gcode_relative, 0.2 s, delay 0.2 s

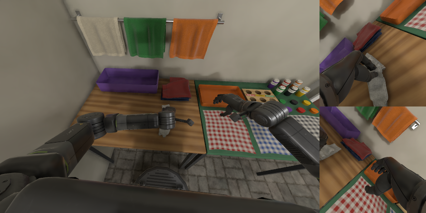R 449 -277 944, 24 9 -97, 91 33 26, 56, tips 15 11 124, 21 82 125, 4 82 125, -13 82 122, -27 85 109. L 424 -31 831, 6 -1 -100, -99 11 -6, 3, tips 16 -34 126, 21 -52 126, 5 -52 126, -13 -48 122, -27 -49 109. Base. Head 5 52. Camera 73 4 1419, 60 6 -80, 9 -100 0

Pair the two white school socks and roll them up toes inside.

T1 G91 G1 X0.0 Y0.0 Z0.0 A0.0 B0.0 C0.0 S56.5
T2 G91 G1 X6.1 Y2.1 Z16.9 A-0.4 B-3.1 C0.0 S0.0
